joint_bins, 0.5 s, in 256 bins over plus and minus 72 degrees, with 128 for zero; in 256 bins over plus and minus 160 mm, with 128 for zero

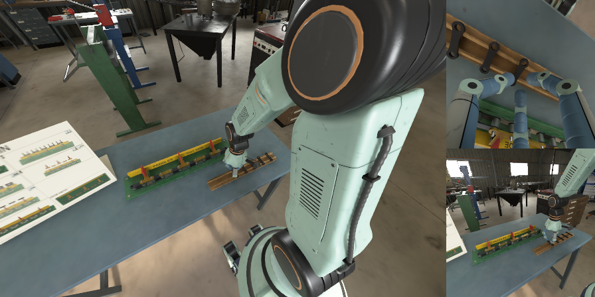R joints 5 9 134 2 28 -96, 317 -30 52, 1 0 -100, 1 100 0, 20, tips 0 -18 147, 16 9 147, -16 9 147. Torso joints 261. Base. Head -28 52. Camera 39 175 643, 54 -29 -79, -47 -88 0

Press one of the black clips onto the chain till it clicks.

128 135 129 129 121 127 37 128 128 128 128 128 128 128 128 128 128 128 128 128 128 128
